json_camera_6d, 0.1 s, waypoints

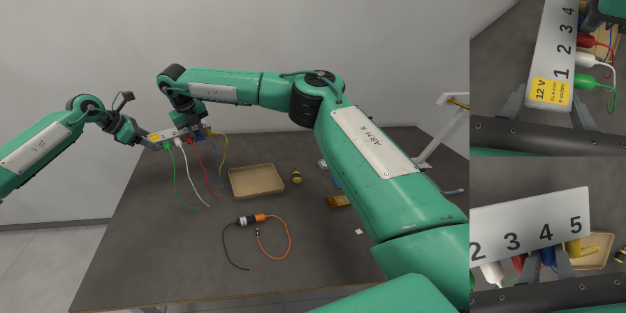R -129 -73 671, 19 66 72, 84 -49 23, 22. L -278 -49 648, 55 36 75, 52 55 -65, 60. Camera 586, 0 -76 -65
{"right": {"position": [-0.129, -0.073, 0.671], "rotation": [-0.511, -0.563, 0.650, 0.838, -0.495, 0.230], "gripper": 0.022}, "left": {"position": [-0.278, -0.049, 0.648], "rotation": [0.649, -0.751, -0.117, 0.521, 0.551, -0.652], "gripper": 0.060}}

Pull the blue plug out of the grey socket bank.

{"right": {"position": [-0.128, -0.071, 0.670], "rotation": [-0.510, -0.558, 0.654, 0.852, -0.432, 0.296], "gripper": 0.000}, "left": {"position": [-0.280, -0.051, 0.650], "rotation": [0.626, -0.773, -0.101, 0.559, 0.535, -0.633], "gripper": 0.050}}
